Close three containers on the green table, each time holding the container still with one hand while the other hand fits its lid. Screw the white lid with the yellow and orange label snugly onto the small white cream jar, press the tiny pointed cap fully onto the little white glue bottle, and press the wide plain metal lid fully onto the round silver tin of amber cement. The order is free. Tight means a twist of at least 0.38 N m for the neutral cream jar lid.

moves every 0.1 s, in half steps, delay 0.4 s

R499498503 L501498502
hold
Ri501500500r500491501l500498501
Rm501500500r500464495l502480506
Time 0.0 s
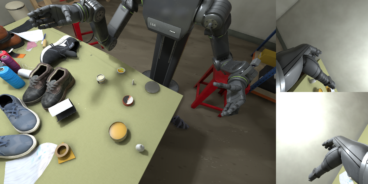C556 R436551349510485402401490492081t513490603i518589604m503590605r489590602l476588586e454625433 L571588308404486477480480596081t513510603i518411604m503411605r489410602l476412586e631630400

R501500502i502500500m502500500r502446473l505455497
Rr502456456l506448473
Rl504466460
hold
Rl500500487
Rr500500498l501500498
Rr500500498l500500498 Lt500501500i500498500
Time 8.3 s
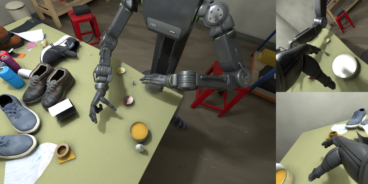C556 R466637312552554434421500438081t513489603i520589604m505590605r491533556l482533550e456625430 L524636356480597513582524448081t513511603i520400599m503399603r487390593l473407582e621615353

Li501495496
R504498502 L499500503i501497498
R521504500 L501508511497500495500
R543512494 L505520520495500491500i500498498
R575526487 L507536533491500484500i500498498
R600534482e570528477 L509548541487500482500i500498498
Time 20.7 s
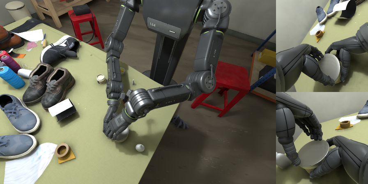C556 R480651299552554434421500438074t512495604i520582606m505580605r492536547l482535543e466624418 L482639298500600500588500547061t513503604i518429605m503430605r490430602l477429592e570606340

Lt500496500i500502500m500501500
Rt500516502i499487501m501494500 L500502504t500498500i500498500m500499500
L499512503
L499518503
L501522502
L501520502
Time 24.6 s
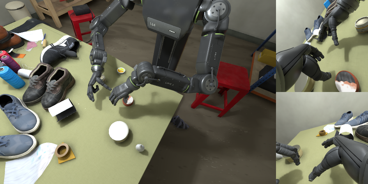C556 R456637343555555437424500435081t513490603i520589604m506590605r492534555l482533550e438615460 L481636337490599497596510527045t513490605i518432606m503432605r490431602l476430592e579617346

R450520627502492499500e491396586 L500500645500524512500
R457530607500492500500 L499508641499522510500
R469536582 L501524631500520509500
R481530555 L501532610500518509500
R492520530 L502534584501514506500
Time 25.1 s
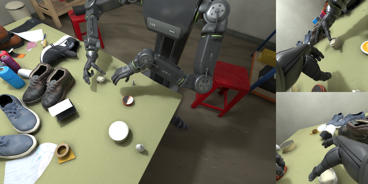C556 R445637370557556440428500431081t513490603i520589604m506590605r492534555l482533550e431596485 L480636366483599498598517512045t513490605i518432606m503432605r490431602l476430592e579624352

L502526556500510504500
R501502506
L502508512
hold
hold
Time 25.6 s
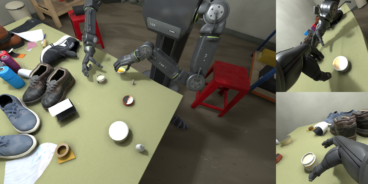C556 R439643385559555442430500429081t513490603i520589604m506590605r492534555l482533550e431586494 L480640390477597500597523499045t513490605i518432606m503432605r490431602l476430592e577631361

hold
hold
hold
hold
R504498500
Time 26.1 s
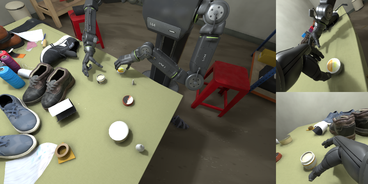C556 R439643386559556442430500428081t513490603i520589604m506590605r492534555l482533550e431586494 L480642393476597501597524496045t513490605i518432606m503432605r490431602l476430592e577632363

L504498500
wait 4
Li500499500
Lt500505501i500494501m500496501r500505499l501501500
Lt500512500i501486500m501489501r501522490l502515498
Lt500518499i502485499m502483500r501532473l505532486
Lt500516498i502486498m502483499r502528460l505535468
Li501491498m501488499r501514467l503522464
Ll501507474
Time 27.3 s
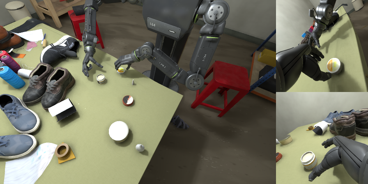C556 R439643385559556442430500428081t513490603i520589604m506590605r492534555l482533550e431586494 L480642393476597501597524496047t513491605i518430606m503431605r490432602l477430592e577632363

hold
Lr500500498
Lr500500498l501500498
hold
Rm499497500 Lr500500498l500500498
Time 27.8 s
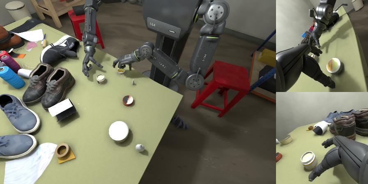C556 R439643385559556442430500428081t513490603i520589604m506590605r492534555l482533550e431586494 L480642393476597501597524496081t513510603i520411604m505411605r491467560l482468556e577632363

Ri498500500m499482497
Ri495500500m498459484
Ri494500500m500453465
Rm501467462
hold
Ri499500500
Rm500499496
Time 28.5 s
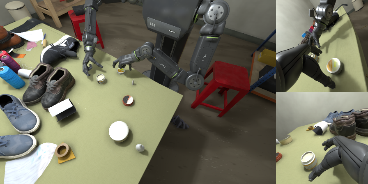C556 R439643385559556442430500428078t513490603i518590604m504570602r492534555l482533550e431586494 L480642393476597501597524496081t513510603i520411604m505410605r491467556l482468551e577632363

hold
hold
R512510493500498500500t500503501i500499500 L498506504499500494500t500496501i500503501m500501500
R522522483t500506502i500495502 L493512508497500486500t500491501i500509501m500505500e469492499
R533532472i500496501 L487520514493498479500e448484490
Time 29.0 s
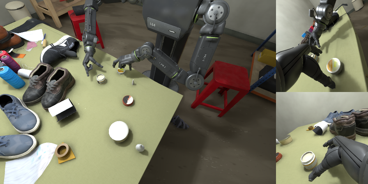C556 R439643385559556442430500428061t513490603i513589604m505537563r492534555l482533550e431586494 L480642393476597501597524496081t513510603i520411604m505410605r491467556l482468551e577632363

R539536467t500504501i500495501 L485524518491498473500m500505500e437474483
R539530467503500501500 L487530517491498473500m500505500e436468477
R536522470 L489532513493500476500t500498500i500501500m500501500e445466476
R531516473t500498500 L493532508496500484500t500499500m500504500e465472479
R527510478t500505501i500491501m500500499l500500499 L498528504e481480483
R521506484t500498500i499500500l500500499 L501520502t500501500e493488488
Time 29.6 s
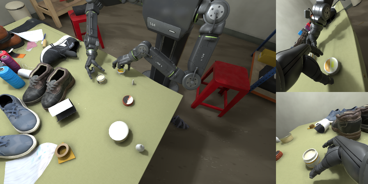C556 R442648382560555442431500428053t513495605i513584605m505536563r492534555l482533550e432592491 L478645395485599498599515496071t513502604i520420605m505415605r491467556l482468551e571630362

Rt500502500i500498500 L501510502
Rt500511501i500490500m500500499r500500499l500500499
Rt500522501i501478500m500500497r500500497l500500498
Rt500498499i500505499m500500501r500500501l500500501 L503498501
Ri500513499
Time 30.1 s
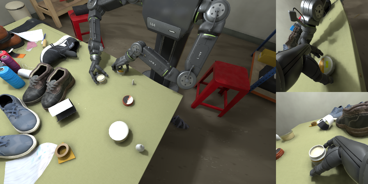C556 R448651377560556443431501428047t513498605i513577606m505536562r492534555l482533550e434600488 L477651396496600495600504497068t513501604i519421605m505420605r491467556l482468551e564625358

Rt500486498i500517499r500500502
Rt500494499i500506499
Rt500503500i500494500 Lt500494500i500506500m500505500
Rt500511500i500489500 Lt500488500i500512500m500511500
Rt500511500i500489500 Lt500487500i500513500m500512500
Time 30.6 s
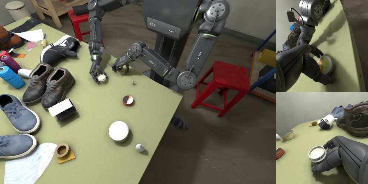C556 R449651376560556443431501428041t513503606i513576606m505536562r492534555l482533550e434600487 L477652396496600495600504496068t513501604i519421605m505420605r491467556l482468551e564625358

Rt500510500i500489500 Lt500488500i500513500m500512500
Rt500510500i500489500 Lt500501500i500503500m500512500
Rt500509500i500489500 Lt501489499i500504500m500503499r500499499l500499499
Rt500497500i500496500 Lt502475496i499508499m500507498r500500497l501500498
Rt501508499i501489498m500500499r500500499l500500499 Lt503462491i499514498m500511496
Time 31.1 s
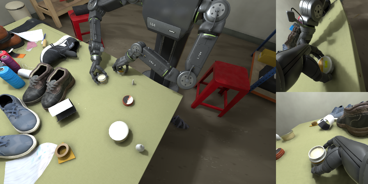C556 R449651376560556443431501428040t513503605i513574606m505536562r492534555l482533550e434600487 L477652396496600495600504496053t513494604i519429605m505427605r491467556l482468551e564625358

Rt502522496i503477494m500500497r500500497l501500498 Lt502466491i499515497m500514496l501500498
Rt502534491i504470489 Lt502466490i498519496m500517495r500500497l501500498
Rm500500497l501500498 Lt502466491l501500498
Rt502535490i503468488m500500497r500500498l500500498 Ll500500498
Rt503534490r500500498 Lr500500498l500500498
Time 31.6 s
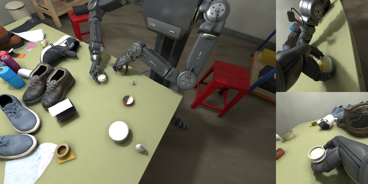C556 R449651376560556443431501428030t513509605i513564606m505536562r492534555l482533550e434600487 L477652396496600495600504496045t513490604i520432605m505432605r492467554l482467549e564625358

Rm500500497r499500498l500500498
Rr499500498 Lt503466490r500500498l500500498
hold
Rt505533490i498467487m500500498r500501498l500501498
Rt506534490m500500498r500501498 L500490500t503469492i499516497m500515496r500499499l500499499e494492494
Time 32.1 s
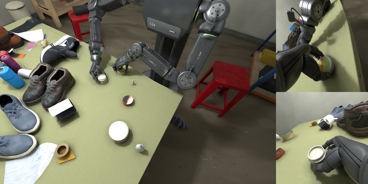C556 R449651376560556443431501428027t512511605i518563606m505537558r492534552l482533547e434600487 L477652396496600495600504496044t512490605i520433605m505432605r492467551l482467546e564625358

L499474498500498500500t503472494i499515498m500514497r500499499e485476481
Rt506534490m500501498r500501498l500501499 L492454493500492500500t502474494i499514498m500513497e469458469
L478438482502478499500t502475495i498513498r500499499l500499499e451442463
L464434472502468499500t502476495m499512497e435424459
L454440464503458498500t502477495i498513498e426402455
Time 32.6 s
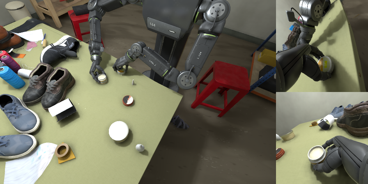C556 R449651376560556443431501428027t512511605i516563606m505537555r492534549l482534544e434600487 L477652396496600495600504496044t513490604i520433605m505432605r492467549l482467544e564625358

L450450461503456498500t502477496r500499499l500499500e425390457
L449464460503454498500t501478496i499512498m500511497e431392468
L449476460504454500500e436402481
L448486458503452501500m501510498r499499500e443418493
L448492458503452501500e446430503
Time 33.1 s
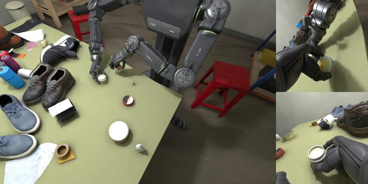C556 R449652376560556443431501428027t515511605i515563606m505538553r492535547l482535543e434600487 L472642393498600495599503510045t513490604i520432605m505432605r492465548l482466543e555614351

L448496458503452501500i499511499e448440514
L448496458503454501500e451448519
L448498458503454501500e451450523
L453500462503458501500e458464526
L465510471503468501500e465478524
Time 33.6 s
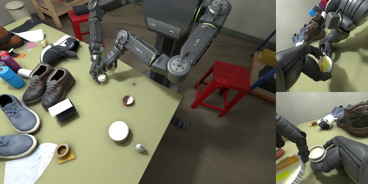C556 R449652376560556443431501428027t515511605i515563606m505538553r492535547l482535543e434600487 L462637385500600497591501541045t513490604i520433605m505432605r491464547l481465543e543595347

L478516482501478502500e480498521
Le489504513
hold
hold
hold
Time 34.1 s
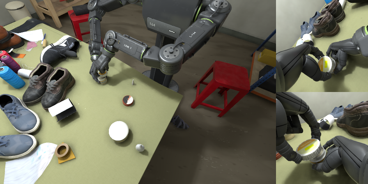C556 R449652376560556443431501428027t515511605i515563606m505538553r492535547l482535543e434600487 L452638377501600500575499566045t513490604i520432605m505432605r491464547l481465543e534587351

L505502504493500504500
L506508506486500508500e493494504
L506514506486500508500e493494504
L505518504490500506500
L503520501
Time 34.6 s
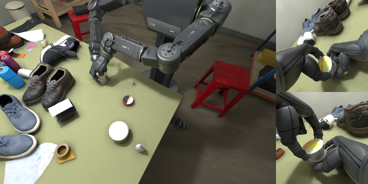C556 R449652376560556443431501428027t515511605i515563606m505538553r492535547l482535543e434600487 L451640376500600500572500569045t513490604i520432605m505432605r491464547l481465543e533587353

L503518501e503518505
L502514499e503520505
hold
hold
hold
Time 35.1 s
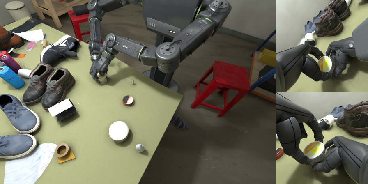C556 R449652376560556443431501428027t515511605i515563606m505538553r492535547l482535543e434600488 L451642377496600493572508569045t513490604i520432605m505432605r491464547l481465543e532587353

hold
L504508500499518498500e515520494
L504508500498538497500e531532485
L503508498497566495500e544534473
L502508499498584492500e551534469
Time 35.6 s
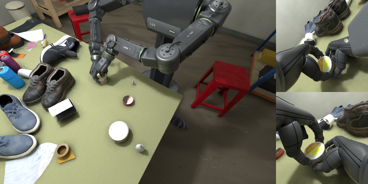C556 R449652376560556443431501428027t515511605i515563605m505538553r492535547l482535543e434601487 L451643377496600492572508569045t513490604i520433605m505432605r491464547l481465543e532589354

L503506501498598492500e548516463
Rt501537489i503466486r500501500l500501499 L503502501498604492500
L503500501496606493500t501480497i498513498m500512497
L503500501497606495500
L504500500497604495500
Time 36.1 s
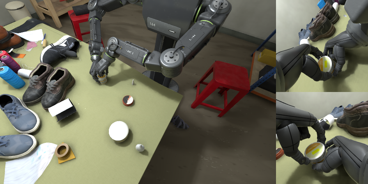C556 R449652376560556443431501428028t515510605i515562605m505538553r492535547l482535543e434600487 L451644376496600492588507548045t514489604i520432605m505432605r491464547l481465543e538593351

Rt503538488i506465486 L503498498497604495500
L502498499497604495500
L502498499497604495500
L500498500497594495500
L503498501500578496500
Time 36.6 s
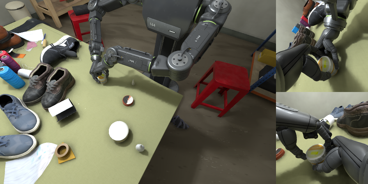C556 R449651376560556443431500428028t513510605i512562605m505538553r492536547l481535543e434601488 L451644376497600492598501480045t513489604i519432605m504431605r491464547l481465543e542589345

L504500502501554497500
L504500502
hold
hold
hold
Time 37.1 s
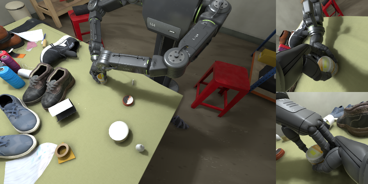C556 R449651376560556443431500428028t513510605i513562605m505538552r492536547l481535543e434601488 L451644376496600492566496425045t514490605i519432605m505432605r491464547l481465543e538589348

hold
Lt499479496m501511498
hold
hold
hold
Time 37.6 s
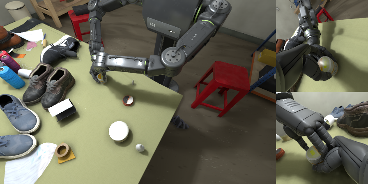C556 R449651376560556443431500428028t513510605i513562605m505538552r492536547l481535543e434601488 L451644376496600493556497417045t514490605i519432605m505432605r491464547l481465543e536590350

hold
hold
hold
hold
Lt501486498i499508499m500507498
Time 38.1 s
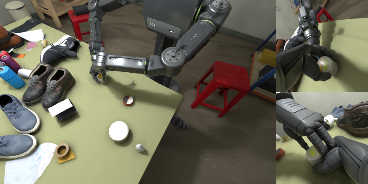C556 R449651376560556443431500428028t513510605i513562605m505538552r492536547l481535543e434601488 L451644376496600493556497417045t512490604i520432605m505432605r491464547l481465543e536590350

Lt500497500i500502500m500502500
Lt500501500i500499500m500499500
Lt500501500i500498500m500498500
Lt500501500i500498500m500498500
L503498501t500502500i500497500m500497500
